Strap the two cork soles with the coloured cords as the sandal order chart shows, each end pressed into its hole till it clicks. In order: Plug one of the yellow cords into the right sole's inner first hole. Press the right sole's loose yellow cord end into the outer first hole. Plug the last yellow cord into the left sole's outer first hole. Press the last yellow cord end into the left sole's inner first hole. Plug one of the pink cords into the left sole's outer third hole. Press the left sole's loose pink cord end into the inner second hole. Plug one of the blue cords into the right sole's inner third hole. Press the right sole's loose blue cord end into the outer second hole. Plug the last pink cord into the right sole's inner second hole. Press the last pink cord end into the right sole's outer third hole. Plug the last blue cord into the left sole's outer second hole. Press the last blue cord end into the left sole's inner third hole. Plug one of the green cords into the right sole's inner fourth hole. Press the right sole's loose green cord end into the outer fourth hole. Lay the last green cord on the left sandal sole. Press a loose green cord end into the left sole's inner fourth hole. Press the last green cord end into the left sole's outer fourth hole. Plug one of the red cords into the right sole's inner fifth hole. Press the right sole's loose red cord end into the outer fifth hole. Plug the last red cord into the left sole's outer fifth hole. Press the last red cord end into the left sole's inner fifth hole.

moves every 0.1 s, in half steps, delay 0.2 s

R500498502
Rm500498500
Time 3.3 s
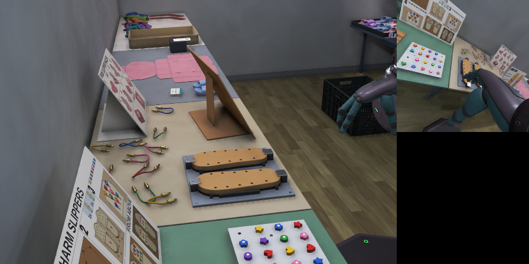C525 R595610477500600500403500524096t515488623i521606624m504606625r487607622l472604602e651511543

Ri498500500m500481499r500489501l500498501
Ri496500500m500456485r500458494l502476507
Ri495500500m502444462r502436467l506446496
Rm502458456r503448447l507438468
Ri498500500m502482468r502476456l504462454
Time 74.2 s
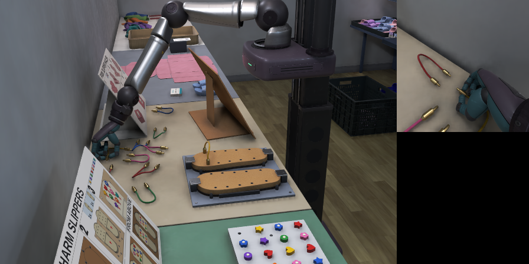C525 R411676574512595472405502468003t518533606i518558607m507543574r490540566l479539560e475564643

Rt501508497i501492497m500500497r500500497l501501497
Rt501505499i501494499m500500497
Rt501506498i500493497m500500497r500500497
Rt501508496i501492496m500500497r500501497l500500498
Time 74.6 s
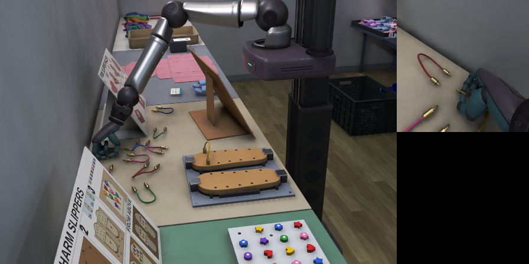C525 R411676574512595472405503468000t517536605i519556606m507544570r490540562l479539556e475564643

Rt502510495i502490495m500500497l500500498
Rt502512494i502489494m500500497r500501497l500500498
R504498501t502514492i503487492m500500497l500501498
R504492501t502515492m500501498r500501498
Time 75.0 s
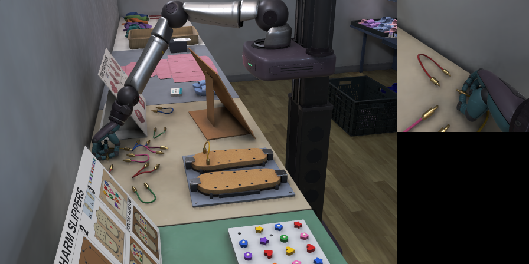C525 R411676574512595472405503468000t517535605i519556607m507544566r490541559l479540553e475564643

R504482501t502516492i503485491m500501498e502486502
R502470500t502512495i502488494r499501499l500501499e503480507
R517458488504496499500t502507498i502492497m500501499r499501499e500450484
R541450466513488499500i500493496e496418444
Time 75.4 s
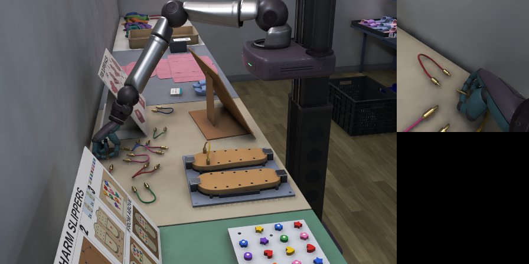C525 R411675574512595472405503468000t517536605i519556607m507545563r490542556l479541551e475562643

R572446438523478497500r500501500e499382387
R596442423533470499500t502508496i500492495e512366349
R614442415543466502500t502510495i502491495
R624444416550466505500t502512493i502489493
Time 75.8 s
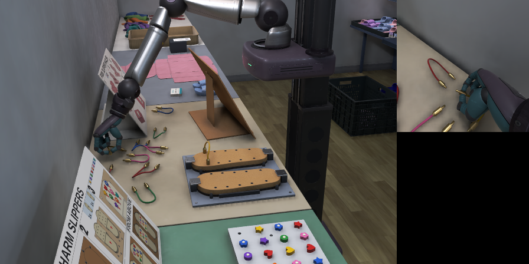C525 R416668570515596478407506463001t517535606i519556608m507545562r490542556l478542551e474550635

R632448417555466509500t503514493i503488492
R637454421558468513500t503515492i501486491
R641458423560468518500t504516491i500485490
R643462424557470521500
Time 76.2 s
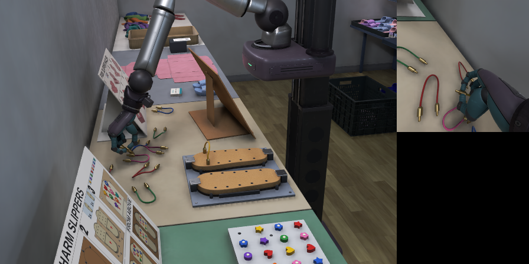C525 R435659557514599507416516448000t517536606i522555608m507545562r490543556l478542551e481529607

R644466426551474526500
R644470426547476529500
R646474429538478529500
R644476428532480530500
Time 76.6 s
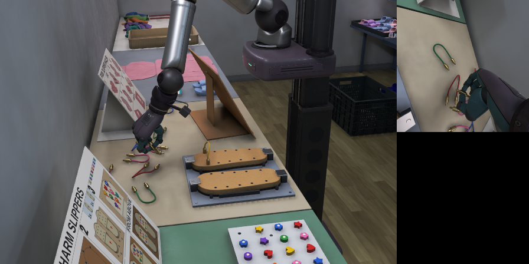C525 R461651543496591542423525441000t518536606i519556608m507545562r490543556l478542551e498520580

R644480428522480530500
R644482428514482530500
R642484428505484530500
R638486425497484530500
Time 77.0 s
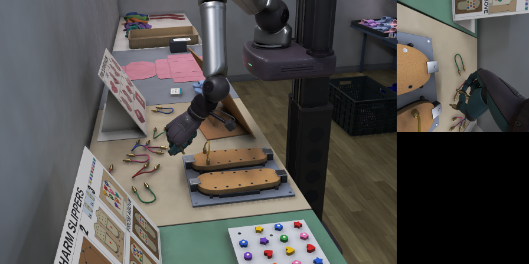C525 R484647531475579555427522436000t518536606i519556608m507545562r490543556l478542551e513521563

R626490424489484528500
R610492423484486525500
R580494438485490519500t502512494i503488492
R548496462t501507497i501492495r500501499l500501500
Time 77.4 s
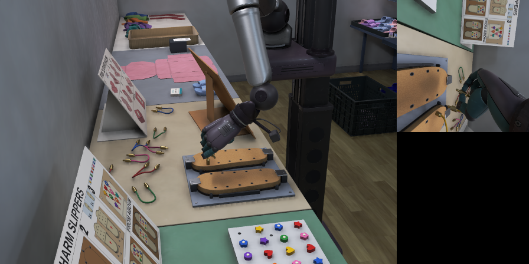C525 R505645518457575551430508429000t518536606i519556608m507545562r490543556l478542551e529525551

Rt501506498i501493496
hold
Rt501507497
hold
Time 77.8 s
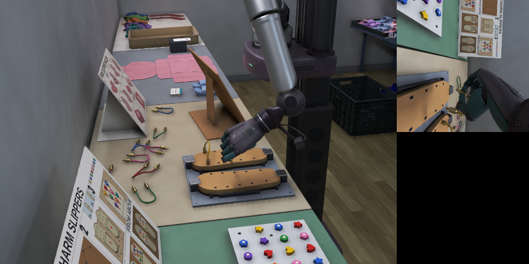C525 R513644511451574546432500426001t518535606i519556608m507545562r490544555l478542550e534527548

hold
hold
R495528505
R488556506
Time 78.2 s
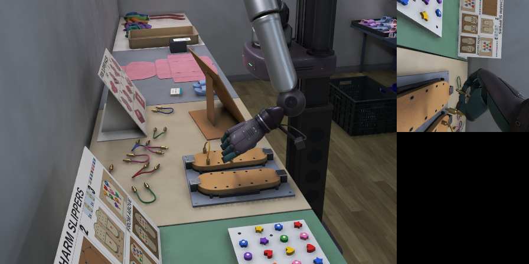C525 R513645511451574545432500426001t518535606i519556608m507545562r490544555l478542550e534527548

R475576511e498560475
R462576514
R446560520
R437544523t501509496i502491494
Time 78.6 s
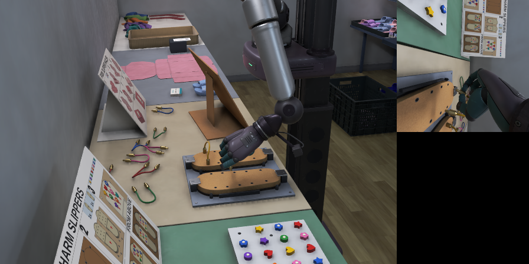C525 R510654512451574546432501426001t518535606i519556608m507545562r490544555l478542550e533535545

R451524517t501508496i502492495
R473510510t501507497
Ri501493495
hold
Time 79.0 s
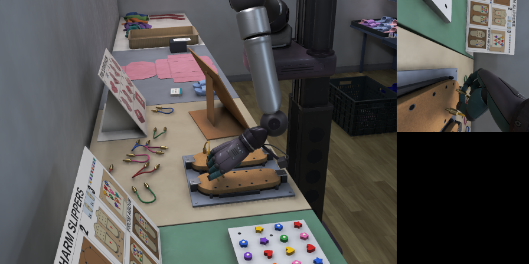C525 R501661515451574546432501426001t518535606i519556608m507545562r490544555l478542550e529539545

hold
hold
hold
R503498497508500508500
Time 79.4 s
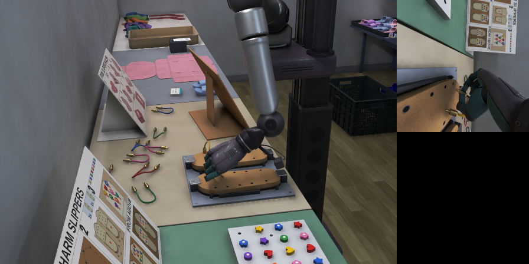C525 R501661515451574546432500426001t518535606i519556607m507545562r490544555l478542550e529539545

R504500491519498517500
R505500487525498524500
R505500487529498527500
R505500487529500527500
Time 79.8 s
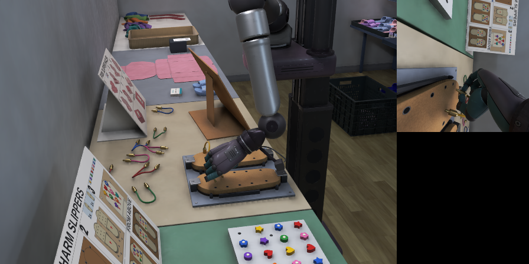C525 R501661514448571548433501426001t518535606i519556607m507545562r490544555l478542550e531541543

R505500487529500527500
R505502487529500527500
R505504487527500525500
R504508491521498517500
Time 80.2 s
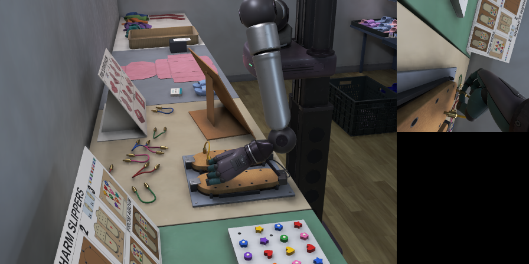C525 R501660512437550559432503426001t518535606i519556607m507545562r490544555l478542550e539552538

R503508497
R500508500
R500506502500500502500
R502506502
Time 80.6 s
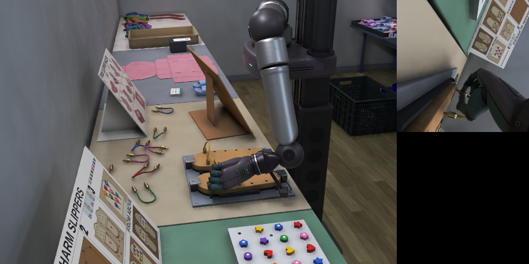C525 R501661510433538564432505426001t518535606i519556607m507545562r490544555l478542550e542558537

hold
R504502501
R504502501
R504502499
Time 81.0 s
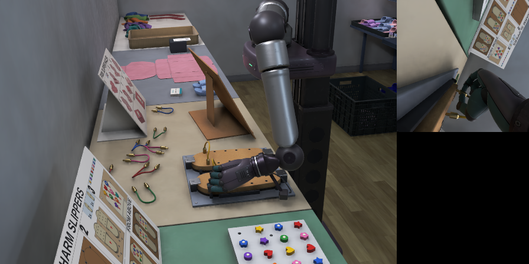C525 R501662510433537564432504426001t518535606i519556607m507545562r490544555l478542550e543560537

R504502499t501509496i502491494
R507502497t501511495i502489493
R506504499t502512494i503488492
R505504503t502513493i501486490
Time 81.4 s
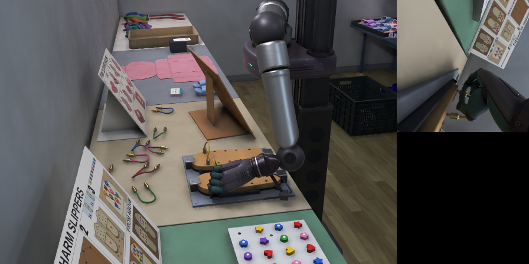C525 R502663510433537564432504426001t518535606i519556607m507545562r490544555l478542550e543560537

R505506507t504515492i500484488
R503504507i503484488
R503506505
hold
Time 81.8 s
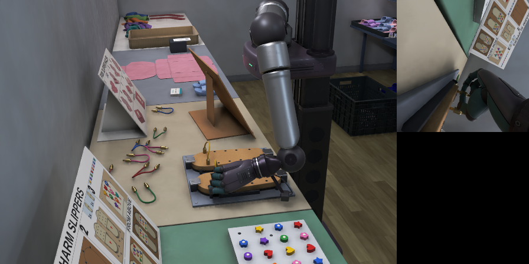C525 R502663510433537564432504426000t517536606i519556608m507545562r490544555l478542550e543561537

hold
hold
hold
Rt504517491i504482487
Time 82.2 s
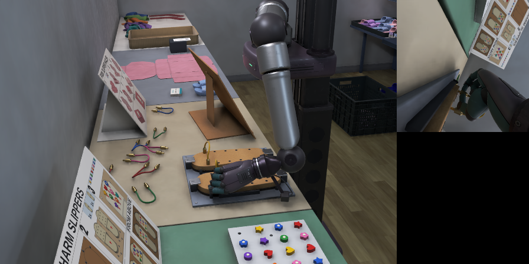C525 R502664510433537564432504426000t517536606i519556608m507545562r490544555l478542550e543561537

R503502503t504518490i504481486
R503504503
R505506503
hold
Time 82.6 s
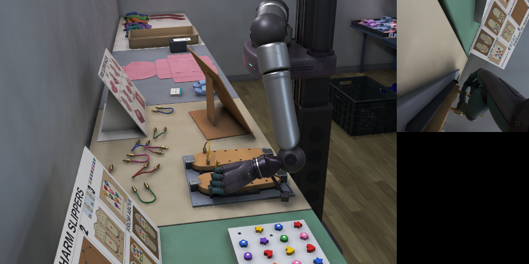C525 R502664510433537564432504426000t517536606i519557608m507545562r490544555l478542550e543561537

R503506503
R503506503
hold
R503504503
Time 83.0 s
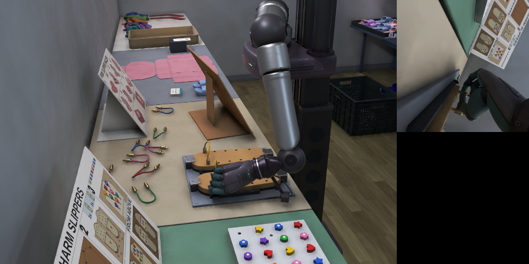C525 R502664510433537564432504426000t517536606i519557608m507545562r490544555l478542550e543562536

R502502502t503514493i503485490
R502500502t501505498i501494497
R500498502t500499500i500501500
R497488503t500497500i500503500
R493478505t501495502i500504500
R493472505t500496502
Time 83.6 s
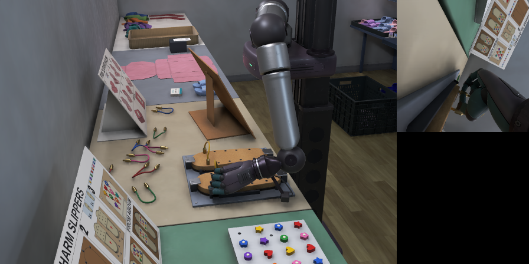C525 R502664510433537564432504426001t516535606i519557608m507545562r490544555l478542550e543561537

R495472503t500497501i500502500
R499480504t500500499i500502500m500499502r500499502l500499501
Rm500498507r500499504l501498504
Ri499501500m500498507r500498507l501498506
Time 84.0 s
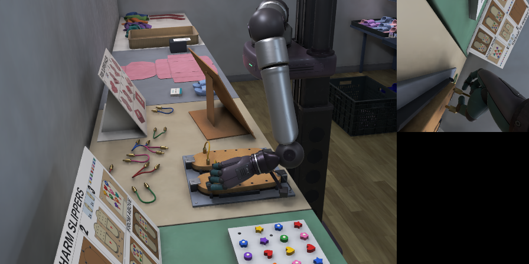C525 R501660510433537564433504426008t517531608i519561608m507545562r490544555l478542550e542558537

Rt501506500i500495500m499499510r500497509l501498508
Rt501505500
Ri500494500
Ri501494499m500501501r500500501
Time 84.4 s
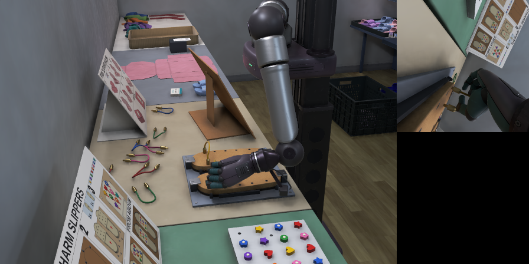C525 R501659510433537564432505426001t518535607i518559608m506543573r490540565l479539559e542557537

Rt500501499i501494499
Rt500502499i501495499
Rt500497500i501495499
Ri501495499
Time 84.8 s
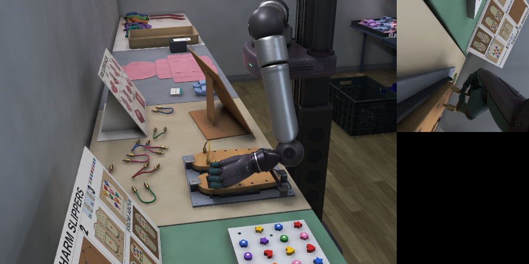C525 R501659510433537564432504426000t518536607i519554608m506543574r490540566l479539560e542557537

hold
Rt500505498i500497498
Rt500512495i501492494m500500497r500500497l500500498
Rl501500497
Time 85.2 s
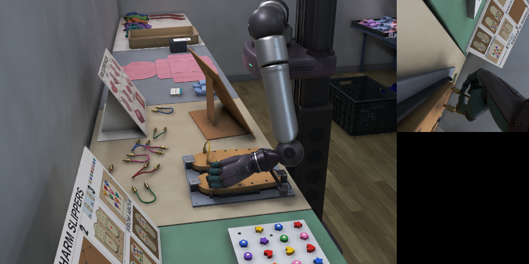C525 R501659510433537564432504426000t518533607i520551608m506544574r490540566l479539560e542556537

Rm500500497r500500497
R502502500t501510495i502491494m500500497r500500497l501501497
R502504500m500500497r500500497
Rm500500497r500500497l500500498
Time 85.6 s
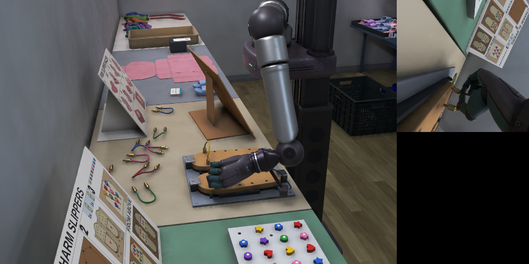C525 R501659510433537564432504426000t518536606i519551608m506544571r490540563l479540557e542557537

R503506503t501512494i502489493m500500497r500500497l500500498
R503508505t501514493i503488492m500500497l500500498
R503510505t501516491i503486490m500500497r500501497l500501498
R503510505t502518490i504484489m500500497l500501498
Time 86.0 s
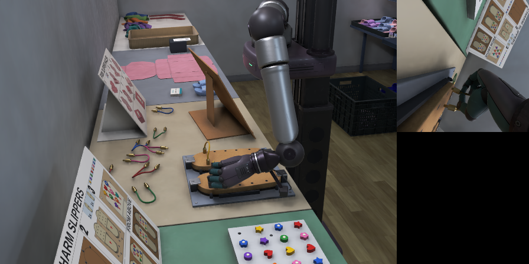C525 R501659510433537564432504426000t518536606i519551608m506544567r490540559l479540554e542557537

R503512505t502519488i504483487m500500497
R503512505t503519489i504483487m500501498r499501499l500501499
R503512505t504519488l500501499
R503514505r500502499
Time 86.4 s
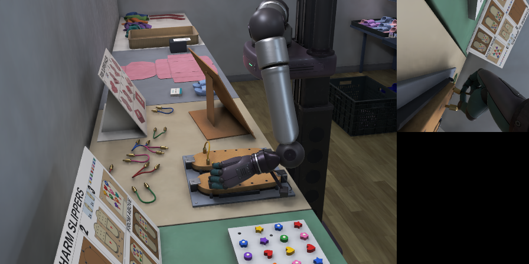C525 R501660510433537564432504426000t517539605i519550607m506544564r490541557l478541552e542558537

Ri504482486
R503510505
hold
Rr499501500
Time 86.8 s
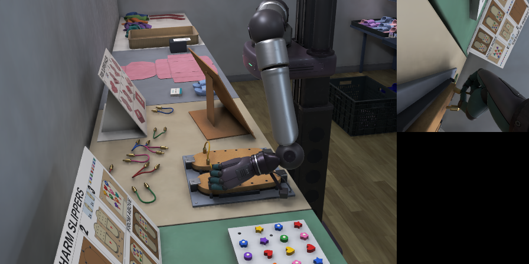C525 R501661510433537564432504426000t517539605i519550607m506545563r490542556l478542551e542559537

hold
R503504503t503516490i503484488
R502502502t502507496i501494495m500499505r500498504l500500502
R502500500t501494501i499510500m500499509r501496506l501497505
R504498499t500491500i497515500m500500508r500498505l501497508
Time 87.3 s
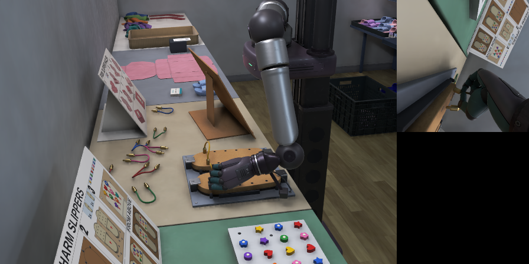C525 R501661510433537564432504426000t517539605i520551607m506545564r490543557l478542551e542558537

R510496494t500488502i494516500m500500506l501498506
R515488489t500490501m500500504r500500502
R518480494499488496500t500496501i499503500r500500502
R521470507498464491500i500499500r500500502l500500501
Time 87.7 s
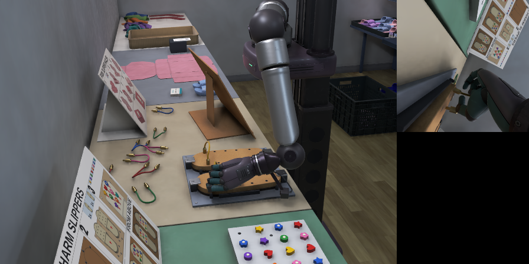C525 R502660509433537564432504426013t517527606i517567607m506544573r490540562l479539559e543558537

R519464523499444485500t500502500r500500502
R520466531498430481500r500500502
R519474535499428479500r500500502
R519482535499428479500
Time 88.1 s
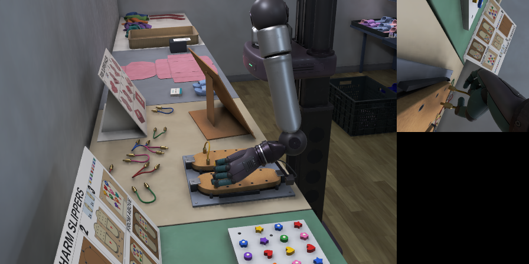C525 R505656510423541548450507414013t517527606i517566607m506544574r490540565l478539560e543550538

R519486535500430482500
R517488533500434482500
R516488530500436484500
R516490528500440484500
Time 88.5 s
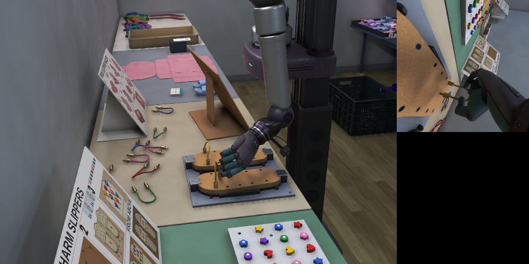C525 R508653514415552509495510401012t517528606i517566607m506544574r490540566l479539560e541533543

R514490528500442484500
R515490526498444483500
R514490522499454487500
R509494514498470491500
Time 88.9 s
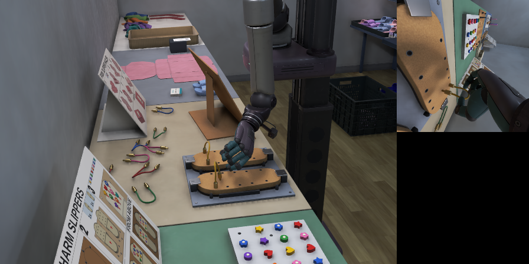C525 R510652517421559484526509404012t517528606i517566607m506544574r490540566l479539560e536529546

hold
hold
hold
R500498502
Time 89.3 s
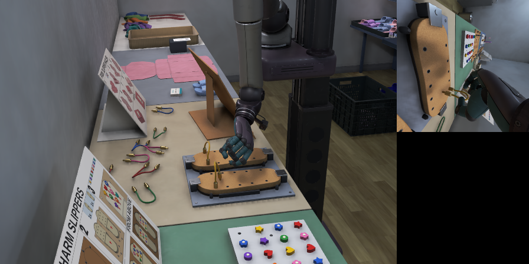C525 R512651519428563471542507410012t517528606i517566607m506544574r490540566l479539560e530527549

R500500502500500502500
R496512501499500504500
R491524502500500508500
R489534502500498510500
R487538501499498512500
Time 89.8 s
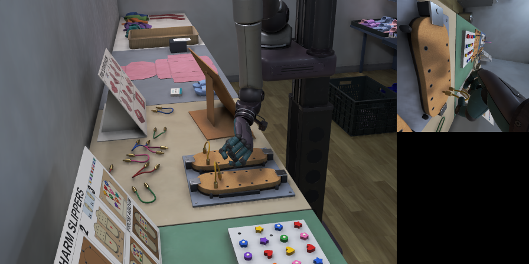C525 R511653519427561471542507410012t517528606i517566607m506544574r490540566l479539560e530529548

R484536498
R479532495
R479526493
R481520494
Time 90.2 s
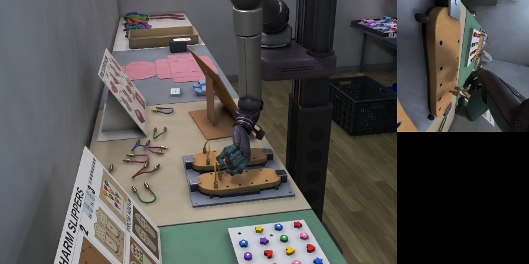C525 R508659518424557470543510410012t517528606i517566607m506544574r490540566l479539560e529537545

R487512495
R492508498
hold
hold
